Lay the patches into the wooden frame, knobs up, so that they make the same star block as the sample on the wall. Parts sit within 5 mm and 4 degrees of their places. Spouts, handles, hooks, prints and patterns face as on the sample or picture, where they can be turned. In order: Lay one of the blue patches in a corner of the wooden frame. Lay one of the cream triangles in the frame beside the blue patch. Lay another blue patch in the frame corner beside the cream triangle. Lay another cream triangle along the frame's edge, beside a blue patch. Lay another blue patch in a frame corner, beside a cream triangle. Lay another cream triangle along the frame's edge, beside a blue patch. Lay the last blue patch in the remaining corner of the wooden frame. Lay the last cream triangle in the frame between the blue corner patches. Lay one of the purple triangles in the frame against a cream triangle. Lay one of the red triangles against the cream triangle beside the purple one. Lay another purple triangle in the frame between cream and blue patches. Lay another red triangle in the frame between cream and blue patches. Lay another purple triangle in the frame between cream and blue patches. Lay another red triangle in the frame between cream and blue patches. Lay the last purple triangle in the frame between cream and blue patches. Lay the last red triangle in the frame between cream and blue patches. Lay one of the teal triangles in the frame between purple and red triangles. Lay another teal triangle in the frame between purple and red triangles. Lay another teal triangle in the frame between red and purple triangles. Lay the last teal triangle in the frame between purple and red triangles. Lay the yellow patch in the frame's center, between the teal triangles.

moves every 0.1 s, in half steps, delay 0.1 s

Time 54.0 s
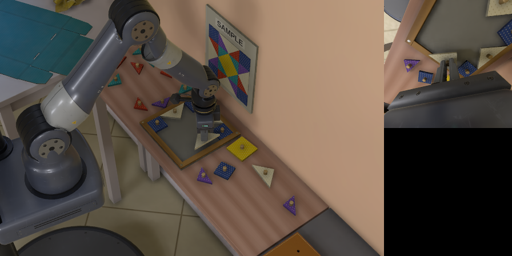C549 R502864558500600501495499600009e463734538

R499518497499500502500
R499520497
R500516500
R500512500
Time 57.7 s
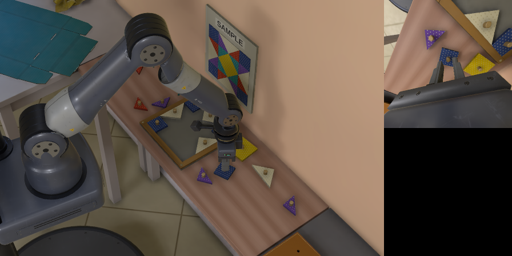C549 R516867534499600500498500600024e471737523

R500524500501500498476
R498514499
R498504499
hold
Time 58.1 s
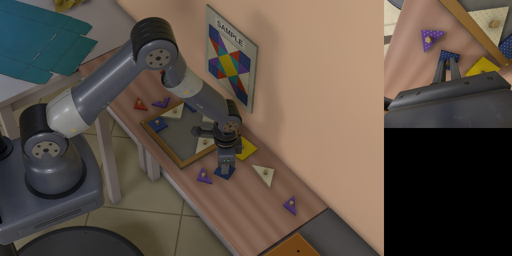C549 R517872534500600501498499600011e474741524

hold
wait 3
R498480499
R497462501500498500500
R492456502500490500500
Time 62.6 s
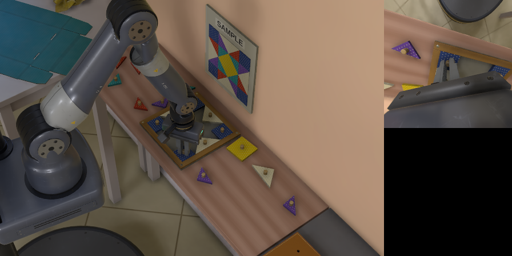C549 R487870549500600501407499537014e462732536

hold
R498496499
R500484500
R504470498
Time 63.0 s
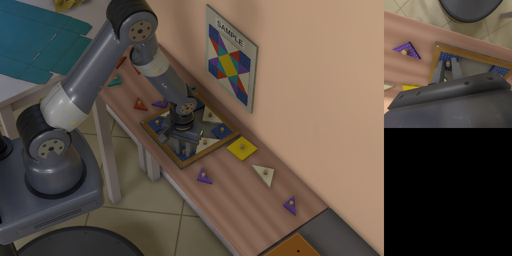C549 R487870549499600501407499538019e461732536

R517466492500506500500
R535472486500514500505
R558478482500522500500
R579486476500526500500
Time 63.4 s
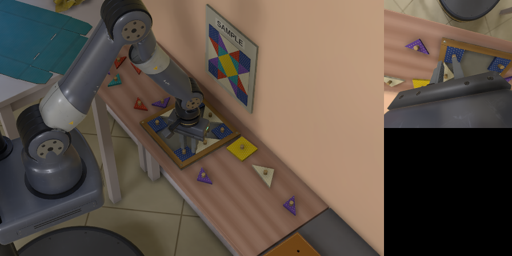C549 R492863547500600501410499544024e459728532

R592492470500528500500
R597496469500528500500
R599498470498528499500
R599500470498528499500
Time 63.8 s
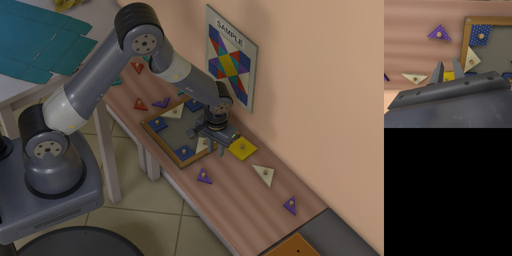C549 R513862541499600501422499562024e466733527

R596504470498528499500
R597506469500528500500
R588508472501526498500
R576508476499526497500
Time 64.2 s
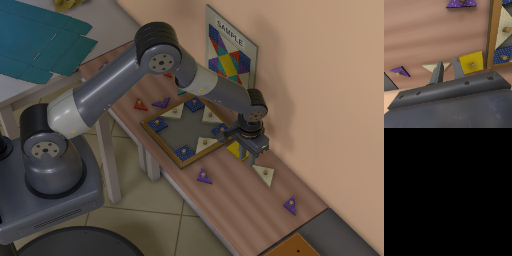C549 R535863534499600501437499577024e476743523

R556506483499524497500
R535506489500518500500
R516504493
R504500498499502497500
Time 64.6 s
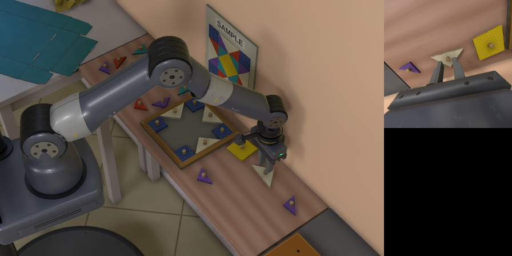C549 R546865531499600500449499586024e482751520

hold
R497498501500500500500
hold
hold
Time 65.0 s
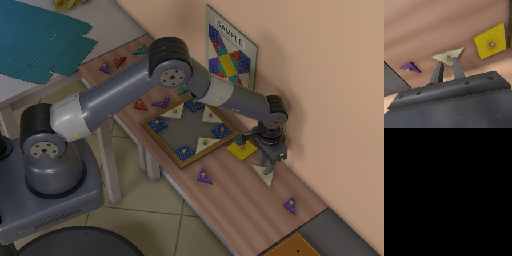C549 R546865531500600500450500586024e482752520

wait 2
R498514499
R497528501
R497530501
R498522499500500500476
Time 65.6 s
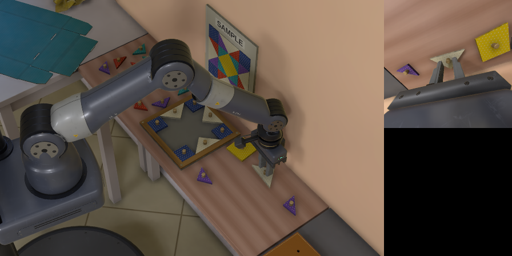C549 R546869531500600500450500586024e483754521

R498512499
R500504500
R500500500
hold
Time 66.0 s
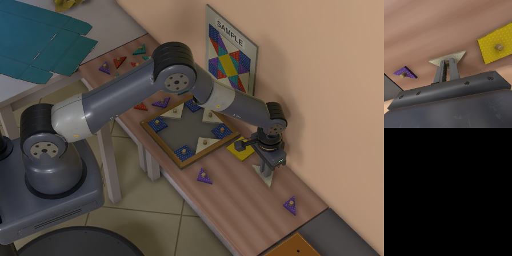C549 R546872531499600500450500586009e484756521

R498500499
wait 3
R498480499
R496462500
R480456506
R462462516500498500500
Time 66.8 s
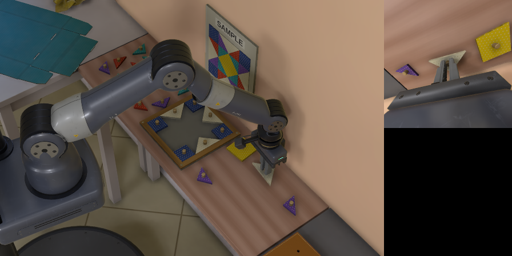C549 R545867531500600500450500586009e482751521

R439472526500496500500
R421482533500496500500
R406490541500496500500
R401494542
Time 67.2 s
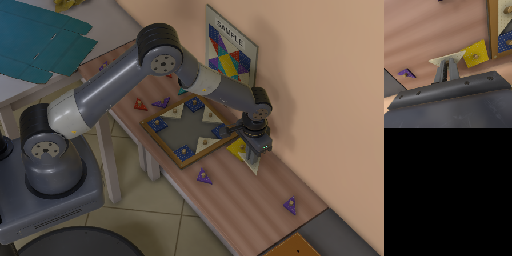C549 R531861538500600500448500585009e473740525

R398498543502496501500
R397498544502496501500
R397500544502496501500
R397502544499496502500
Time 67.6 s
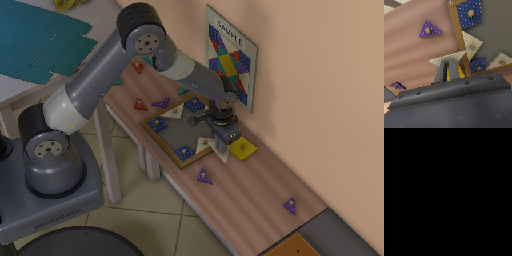C549 R511861546500600500446500584009e465733530

R400504544499496502500
R400504544502496501500
R409506537502496501500
R419508532502496501500
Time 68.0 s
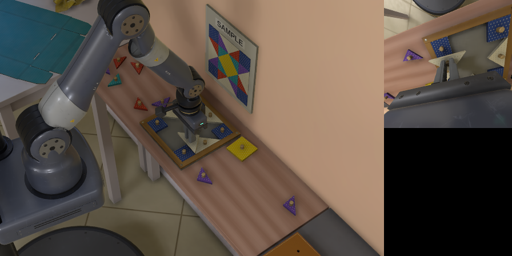C549 R487862557500600500443500582009e454727539

R442508525
R463506517502498501500
R481504507
hold
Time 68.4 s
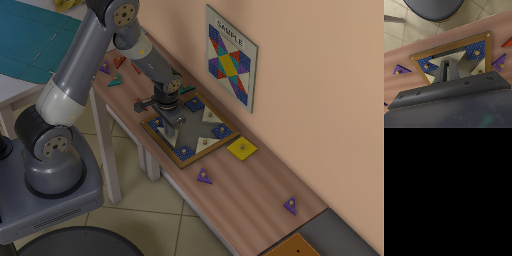C549 R476864562500600500441500581009e451727543

hold
hold
R501508498498500499500
R499518497
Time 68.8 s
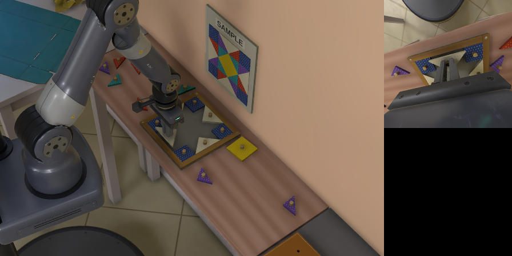C549 R475864562499600500441499581009e450727543

R498522499
R500518500
R501512498
R499508497
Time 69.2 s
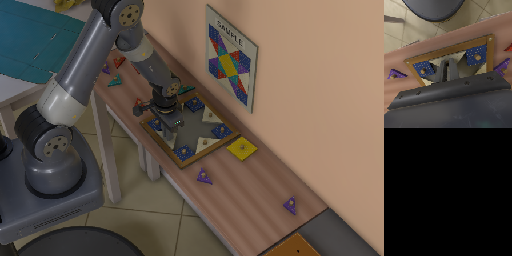C549 R475868562500600500441500581009e453730545

R498506496
R497504498
R497502498
hold
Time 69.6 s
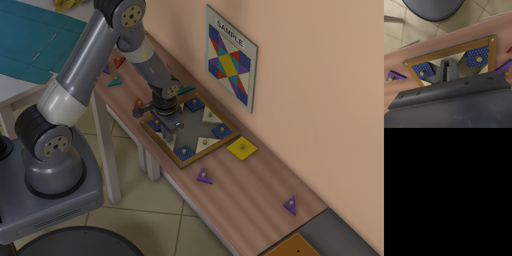C549 R475870562500600500441500581009e454731546

hold
R498500496499500502510
hold
hold
hold
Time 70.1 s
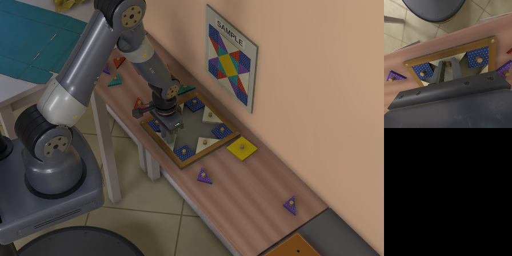C549 R475870562499600499441500581019e454731546

R500490500
R500476500
R505468492
R513470480500502500500
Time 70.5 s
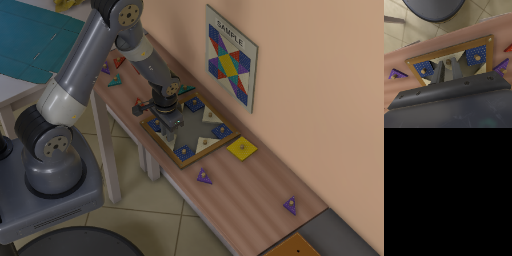C549 R475867562499600499441500581019e453729545

R527476465500504500505
R538482451500504500500
R547490440501506498500
R552496431501506498500
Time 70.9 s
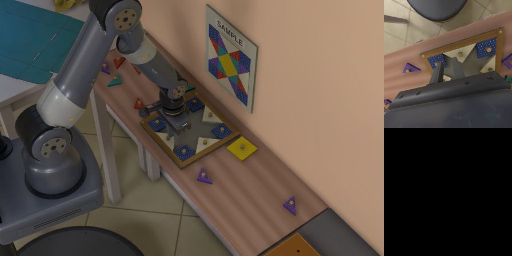C549 R481862553499600500443500582024e453726538

R556500429500506500500
R556502429
R552506431498504499500
R547508440498506499500
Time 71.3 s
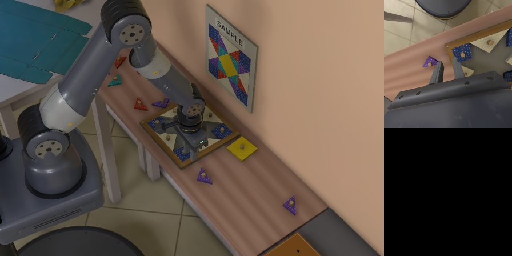C549 R494862538499600500446499584024e459727528

R537508452500506500500
R526508466500504500500
R514506481499502497500
hold
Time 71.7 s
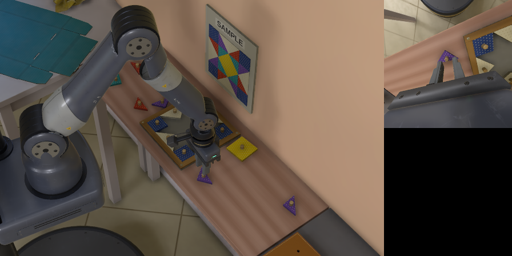C549 R501865529500600500450500586024e465730521

hold
hold
hold
R498514499
R498528499
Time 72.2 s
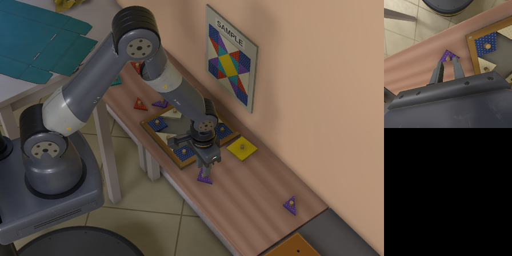C549 R501866529500600500450500586024e466731521

R500528500
R500522500500500500476
R498514499
R498506499
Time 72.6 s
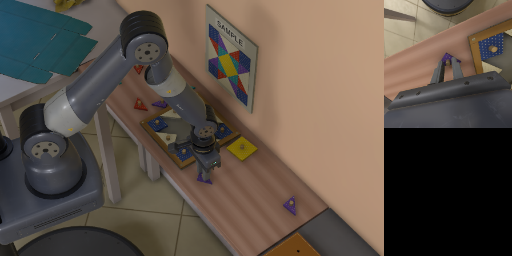C549 R501871529500600500450500586012e469735522

hold
hold
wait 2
R498482499
R499464502
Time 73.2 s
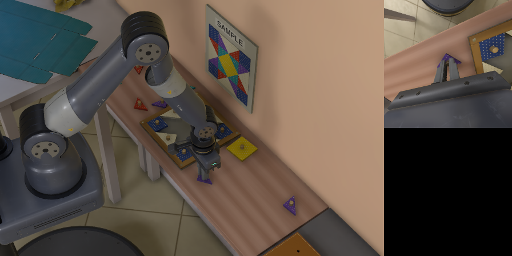C549 R501871529500600500450500586009e469735522

R493458512500492500500
R486464527500482500500
R477474545500474500500
R470484559500468500500
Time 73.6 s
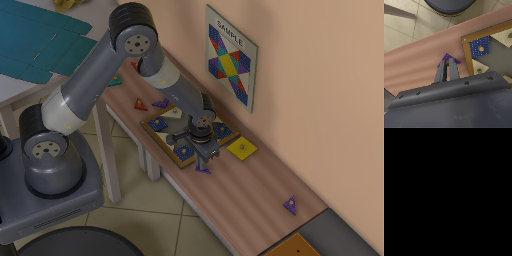C549 R498862535500600500439500580009e462728524

R465490568500466500500
R465494572502466501500
R464496574502466501500
R464498574500466500500
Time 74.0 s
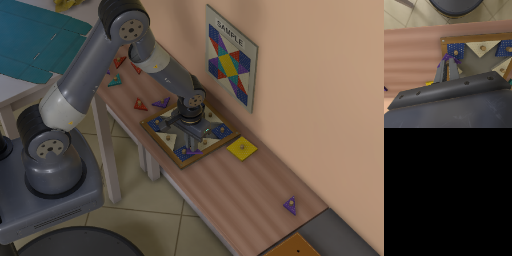C549 R491861550500600500421500561009e457727533

R461500575500466500500
R462502573500466500500
R464504574502466501500
R464504574502466501500
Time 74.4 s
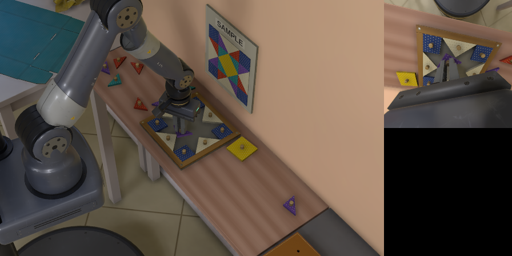C549 R483862567500600500408500538009e452728544

R468506567500466500500
R471508558500466500500
R478508543502470501500
R486506527502478501500
